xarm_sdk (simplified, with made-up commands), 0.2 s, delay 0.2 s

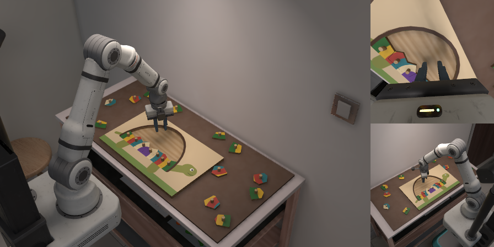R 533 95 877, 1 1 -100, 87 -50 0, 26. Base. Camera -346 -1012 2068, 52 57 -64, 72 -70 -3
arm.set_servo_cartesian([533.2, 95.3, 877.0, 179.8, -0.8, 60.2])
arm.set_gripper_position(204)
base.move(0.0, 0.0, 0.0)

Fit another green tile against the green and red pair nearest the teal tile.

arm.set_servo_cartesian([598.1, 197.0, 876.8, 179.9, -2.0, 71.0])
base.move(0.1, 0.0, 0.0)
